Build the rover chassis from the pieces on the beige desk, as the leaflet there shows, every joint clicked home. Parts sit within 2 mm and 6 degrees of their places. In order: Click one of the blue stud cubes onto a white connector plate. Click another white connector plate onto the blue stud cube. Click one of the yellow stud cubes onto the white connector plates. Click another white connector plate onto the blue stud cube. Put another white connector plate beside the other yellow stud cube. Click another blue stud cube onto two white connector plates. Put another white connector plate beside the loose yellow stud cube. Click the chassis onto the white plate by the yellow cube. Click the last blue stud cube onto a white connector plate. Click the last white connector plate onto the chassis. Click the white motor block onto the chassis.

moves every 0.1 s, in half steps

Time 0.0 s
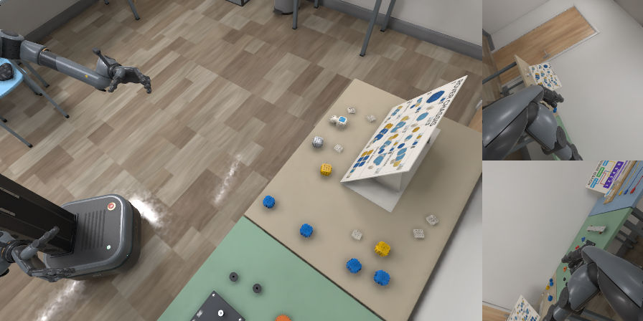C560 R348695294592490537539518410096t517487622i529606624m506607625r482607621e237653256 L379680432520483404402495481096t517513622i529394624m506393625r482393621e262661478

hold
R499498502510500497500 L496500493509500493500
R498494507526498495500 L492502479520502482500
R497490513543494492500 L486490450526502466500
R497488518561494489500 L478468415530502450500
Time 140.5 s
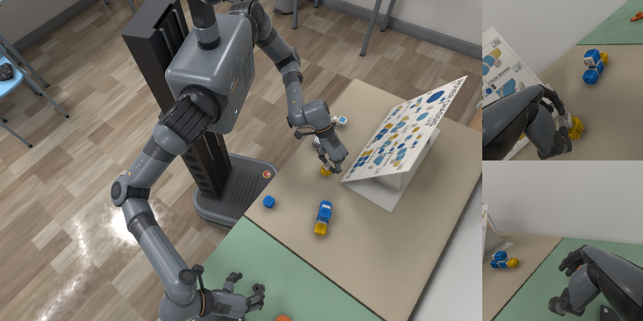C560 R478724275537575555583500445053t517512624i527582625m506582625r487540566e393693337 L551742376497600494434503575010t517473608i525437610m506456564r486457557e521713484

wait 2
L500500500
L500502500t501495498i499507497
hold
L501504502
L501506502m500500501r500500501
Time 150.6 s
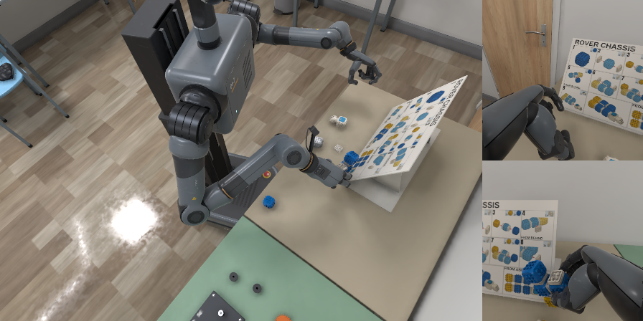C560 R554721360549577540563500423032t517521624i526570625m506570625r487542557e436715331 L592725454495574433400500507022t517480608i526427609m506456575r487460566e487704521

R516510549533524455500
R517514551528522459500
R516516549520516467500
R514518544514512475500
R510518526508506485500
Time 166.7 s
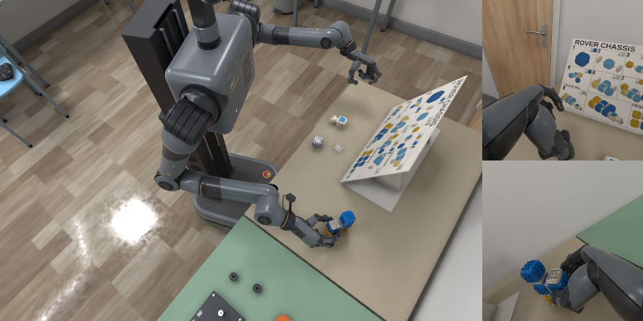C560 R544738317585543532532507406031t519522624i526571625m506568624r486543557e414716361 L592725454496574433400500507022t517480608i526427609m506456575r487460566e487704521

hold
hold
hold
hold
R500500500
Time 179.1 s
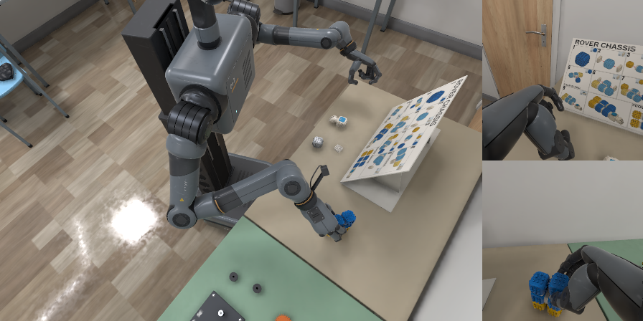C560 R544723317546588515531500405032t517520624i526569625m506569624r486543556e429712328 L592725454495574433400500507022t517480608i526427609m506456575r487460566e487704521

R501508504
R500504500
hold
hold
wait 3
Rt503535488
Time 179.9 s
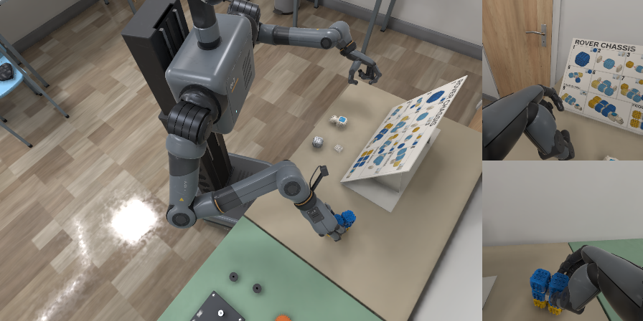C560 R544724317546588516531500405032t517520624i526569625m506569624r486543556e429712328 L592725454495574433400500507022t517480608i526427609m506456575r487460566e487704521

hold
hold
hold
R502500499498498501500
hold
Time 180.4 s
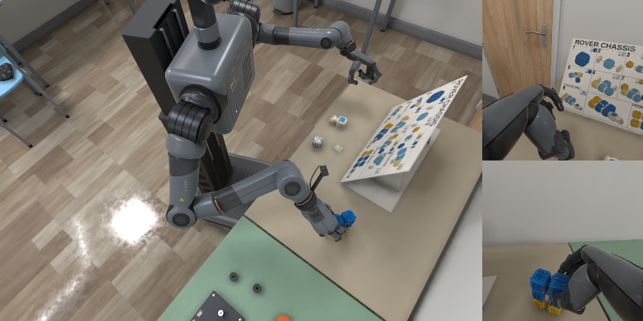C560 R545724317546588515532500405032t516520623i526569625m506569624r486543556e429712328 L592725454495574433400500507022t517480608i526427609m506456575r487460566e487704521

R499502498
hold
R500504500
R500506500
R500508500
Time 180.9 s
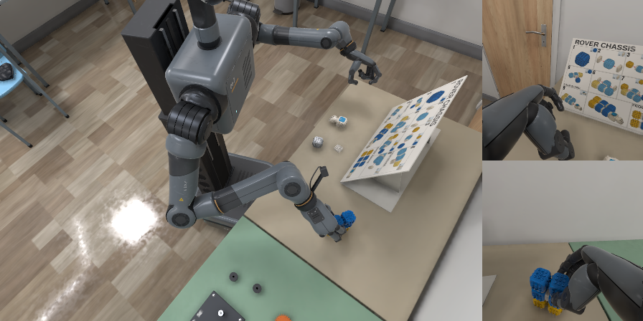C560 R545725317546588515532500405032t516520623i526569625m506569624r486543556e429712328 L592725454495574433400500507022t517480608i526427609m506456575r487460566e487704521

R500508500
R498508501
R498512501
R500512500
R500514500
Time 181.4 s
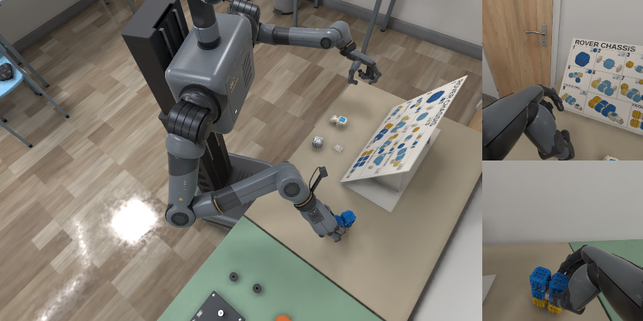C560 R544725317546588515532499405032t517520623i526569625m506569624r486543556e428712328 L592725454496574433400500507022t517480608i526427609m506456575r487460566e487704521

R500514500501500502500
R500516500
R500518500
R499520498
R499522498
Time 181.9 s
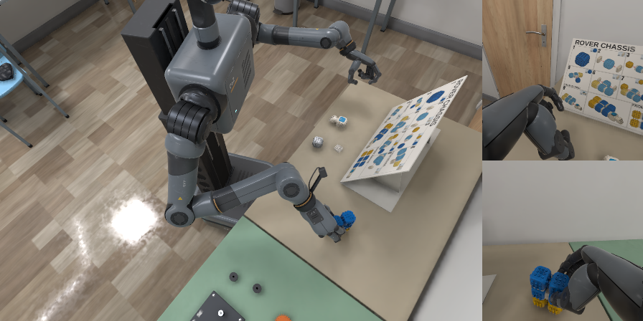C560 R544726317546587515532499405032t518521623i526569625m506569624r486543556e428712329 L592725454496574433400500507022t517480608i526427609m506456575r487460566e487704521

R501502498500500500500
R502502499501500502500
hold
hold
hold
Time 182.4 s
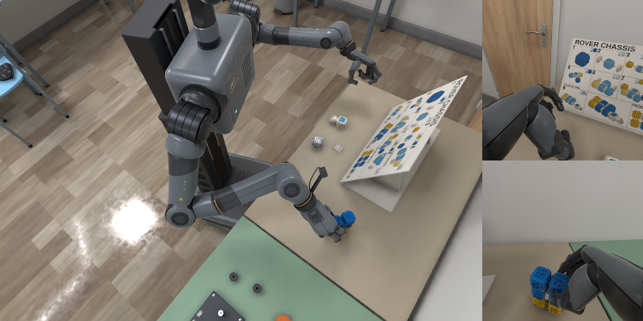C560 R544726317546587515532499405032t517520623i526569625m506569624r486543556e428712329 L592725454496574433400500507022t517480608i526427609m506456575r487460566e487704521

hold
R502500499
hold
R500502500
hold
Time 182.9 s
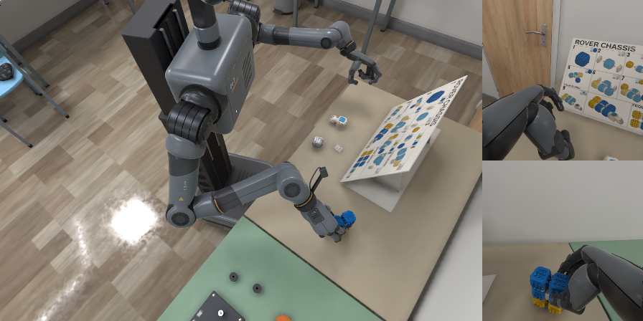C560 R545726317546588515532499405032t517521623i526569625m506569624r486543556e428712328 L592725454495574433400500507022t517480608i526427609m506456575r487460566e487704521

hold
hold
R500500500
hold
hold
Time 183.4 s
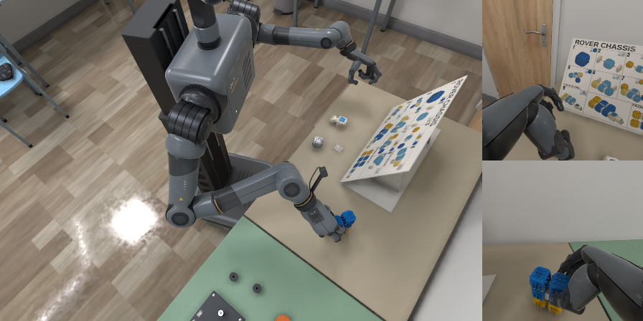C560 R544725317546588515532499405032t517521623i526569625m506569624r486543556e428712328 L592725454495574433400500507022t517480608i526427609m506456575r487460566e487704521

hold
hold
Rt503526493i499486496m500488496
Rt501509499i500495499m500496499
Rt500499500i500501500m500501500
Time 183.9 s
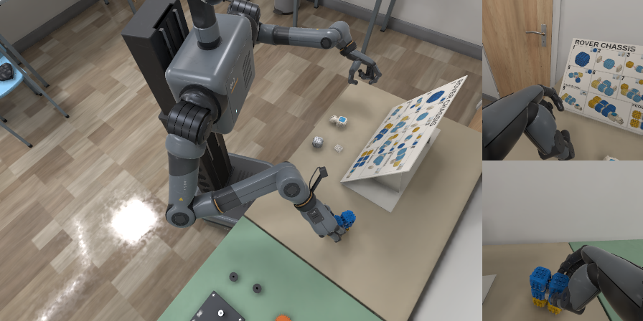C560 R544725317546588515532499405033t517520624i526569625m506570625r486543556e428712328 L592725454495574433400500507022t517480608i526427609m506456575r487460566e487704521

Rt500499500i500501500m500501500
Rt500499500i500502500m500502500
Rt500499500i500502500m500502500
Rt500496500i501506500m500505500r500499502
Rt500492500i501510500m500510500r500499505
